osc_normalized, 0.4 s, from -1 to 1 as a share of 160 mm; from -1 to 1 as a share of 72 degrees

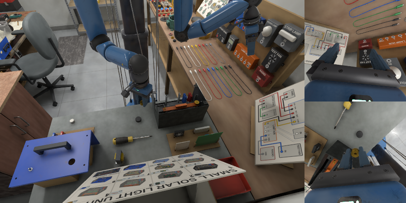R 388 -39 162, 0 0 -100, -66 -75 0, 25. L 271 549 316, 19 32 -93, -87 50 0, 94. Base. Camera 861 -78 726, -63 12 -76, 20 98 -1

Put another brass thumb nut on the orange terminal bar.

[0.130, 0.519, 0.083, -0.003, 0.000, 0.243, 0.99, 0.000, 0.000, 0.000, 0.000, 0.000, 0.000, -1.00, 0.000, 0.000, 0.000]
